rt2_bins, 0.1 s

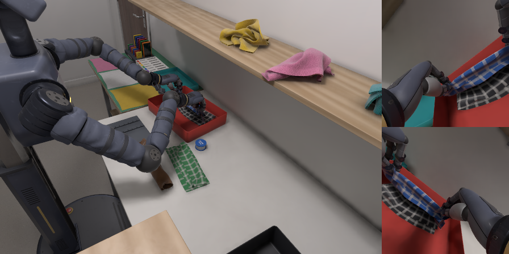R 670 2 900, 42 12 -90, 86 26 43, 0, tips 14 44 125, 21 55 127, 3 52 127, -13 47 121, -28 49 109. L 662 191 899, 50 2 -86, -86 -4 -50, 0, tips 15 -39 125, 22 -50 126, 8 -49 126, -13 -47 122, -28 -49 109. Base. Camera 154 -889 1588, 37 69 -62, 89 -47 1

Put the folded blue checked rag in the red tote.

0 128 128 132 128 126 129 254 128 128 128 128 128 128 128 128 128 128 128 128 128 128 128 127 128 132 128 128 128 255 128 128 128 128 128 128 128 128 128 128 128 128 128 128 128 128 128 128
